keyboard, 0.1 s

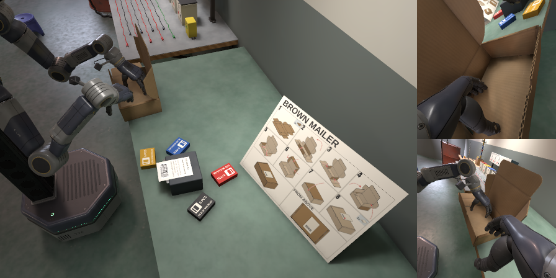R -354 702 754, -27 95 18, 35 -7 93, 67, tips 15 5 124, 21 88 126, 4 88 125, -12 89 122, -28 89 109. L -343 822 985, 2 100 1, -95 1 32, 83, tips 15 2 124, 21 -96 126, 4 -95 125, -12 -96 122, -27 -96 107. Base. Camera 838, 0 77 64, 100 0 0

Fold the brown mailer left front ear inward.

R> a2 f2 w11 k1 q2 l1 L> z5
